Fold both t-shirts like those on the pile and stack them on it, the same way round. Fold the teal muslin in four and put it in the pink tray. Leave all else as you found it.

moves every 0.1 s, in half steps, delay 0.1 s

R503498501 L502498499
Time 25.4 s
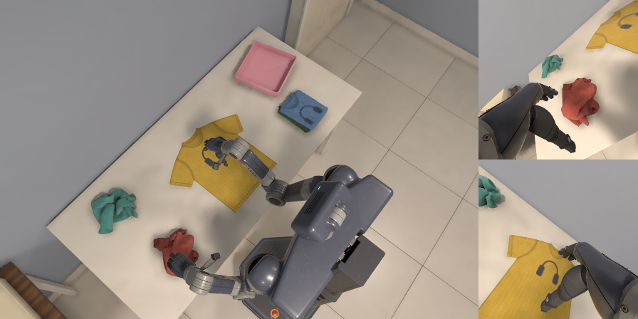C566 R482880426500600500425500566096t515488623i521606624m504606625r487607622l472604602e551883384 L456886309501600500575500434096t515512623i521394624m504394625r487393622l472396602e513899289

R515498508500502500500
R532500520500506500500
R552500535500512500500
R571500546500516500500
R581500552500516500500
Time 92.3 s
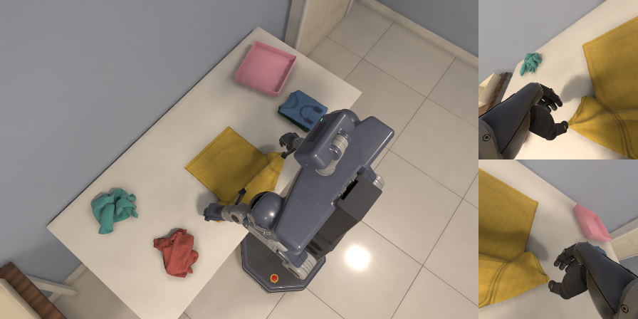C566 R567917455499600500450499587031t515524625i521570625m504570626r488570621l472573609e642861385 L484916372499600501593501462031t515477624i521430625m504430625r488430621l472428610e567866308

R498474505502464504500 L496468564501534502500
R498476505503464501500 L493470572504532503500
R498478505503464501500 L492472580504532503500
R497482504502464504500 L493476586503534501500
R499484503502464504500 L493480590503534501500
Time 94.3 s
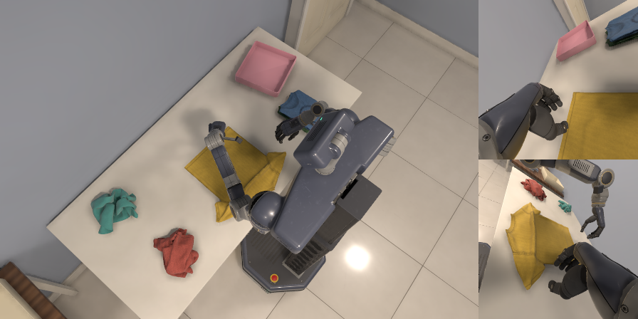C566 R564902459487599495407486467031t515524625i521570625m504570626r488570621l472573609e659852430 L488900464501600508492508401031t515477624i521430625m504430625r488430621l472428610e512876365

R501494497497464504500 L526498576503532501500
R499496498497466504500 L527498574500530500500
R499498498499472503500 L521498557500524500500
R498498496501482502500 L516498537502516499500
R500498496501492502500 L508498516503508501500
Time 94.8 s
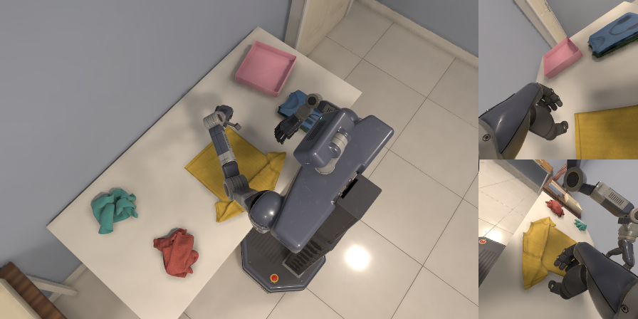C566 R564901459486598489422483440031t515524625i521570625m504570626r488570621l472573609e654854440 L495900483503600507466507406031t515477624i521430625m504430625r488430621l472428610e505863383

hold
L500498496502500499500
hold
hold
hold
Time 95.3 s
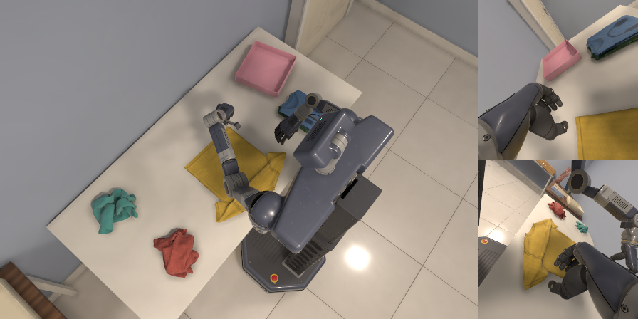C566 R564901459486598489423482439031t515524625i521570625m504570626r488570621l472573609e653854441 L495900485503600508463509407031t515477624i521430625m504430625r488430621l472428610e505862385

hold
R500498496
R501498493 L502498495
hold
hold
hold
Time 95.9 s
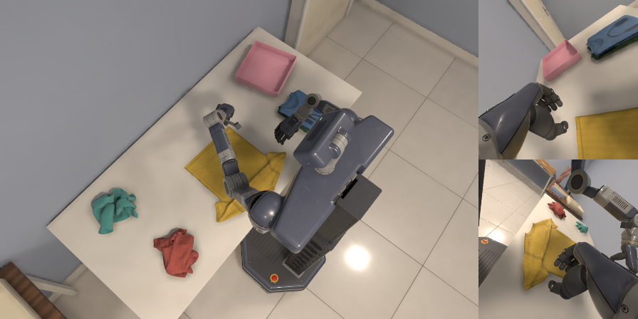C566 R564901458486598489423482439031t515524625i521570625m504570626r488570621l472573609e653854441 L495900485503600508464509407031t515477624i521430625m504430625r488430621l472428610e505862385

R501504497 L501502497
R501516497e498516505 L501514497e499516503
R499532498e498534505 L501532497e499534503
R499544498e497546504 L499546498e501542502
R501550497e496546500 L499550498e501542502
R501548497e498544501 L501546497e500540500
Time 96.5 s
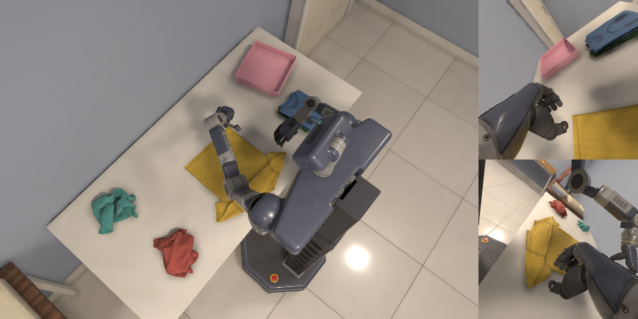C566 R564908458486598489423482439031t515524625i521570625m504570626r488570621l472573609e653860441 L495907485503600508464509407031t515477624i521430625m504430625r488430621l472428610e505868385

R501540497e497542504 L500540496e500540500
R501532497e500540504 L500532496e499538503
R501520497e501532506 L501520497e497532504
Re500516504
hold
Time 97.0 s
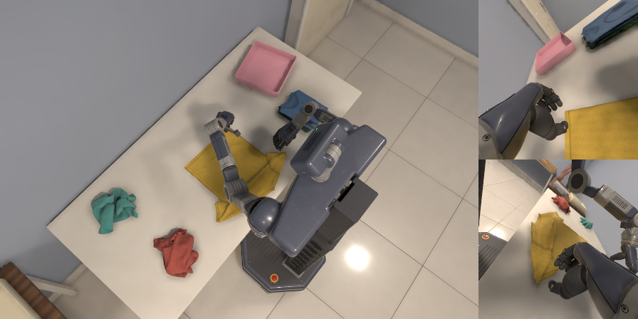C566 R564919458486598489423482439031t515524625i521570625m504570626r488570621l472573609e653871441 L495918485503600508464508407031t515477624i521430625m504430625r488430621l472428610e505879385

hold
hold
hold
R499508489503498496500t500502500i500499500m500499500r500496500l500496500 L501510502498502501500t500495500i500503500m500504500r500504500l500504500
R499516480507498492500t501510498i500495499m500497499 L502522504495506503500
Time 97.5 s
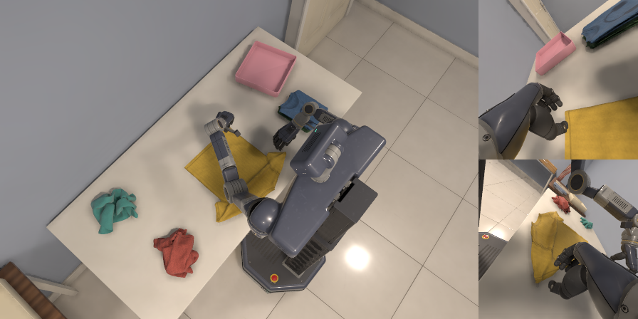C566 R565919458486598489423483438031t515524625i521570625m504570626r488570621l472573609e653872441 L495918485503600508463508407031t515477624i521430625m504430625r488430621l472428610e505880385

R499524474510500489500t500504500i500497500m500496500r500498500 L503534505491508504500i500503500
R499532474511500486500t501508498i500496499m500497499r500499500 L502542508491510504500t500494499i499502500
R498540479511500486500t501516495i500492498m500495498 L503544505493508503500t499500500
R500542487510500489500t500498501i500500501m500499500 L501540502495504503500t500495499i500502500m500502500
R501534493507500492500i500502501m500501501 L501530497496502502500t500502500i500500501m500500501
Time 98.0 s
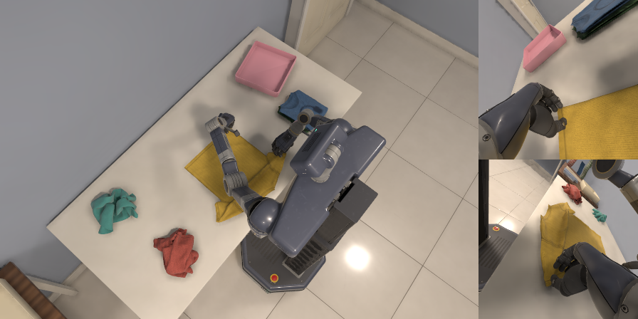C566 R564928453498600498422498437009t516539621i521562624m504564624r488566621l472569609e653872442 L496929487500600500457500410021t515470624i521434625m504434625r488433621l472431610e505874391

R500524496505500496500 L501518497m500499500
R500512496 L501508497t500503501m500499500
hold
Rt500498500i500503501 L500504496498500501500
Lt500501500i500500499
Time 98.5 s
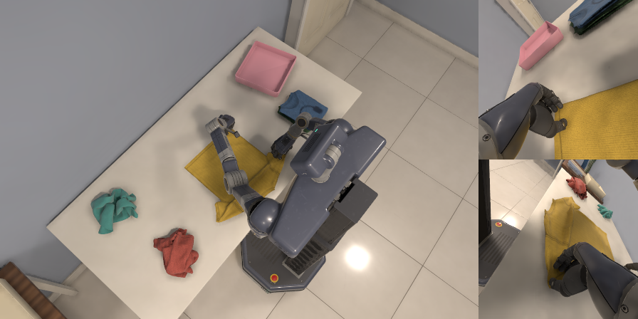C566 R564932452501600501422501437020t515529625i521563625m504565625r488566621l472569609e652873442 L496932487499600499456499410022t515471624i521435626m504435625r488433621l472431610e505872392

hold
Rt500504500i501499501m500497500r500496500l500496500 Lt500496500i500505500m500503500r500504500l500505500
R499504498i501498501m500496500l500495500 L499502494i500503500m500504500l500506500
R498504496t500505500i500497500m500496500r500496500 L498502492t500496500i500504500m500504500r500504500l500506499
R498506496t500505500i500496500m500496500r500496500l500496500 L498502492t500495500i500505500m500504500r500504500l501506500
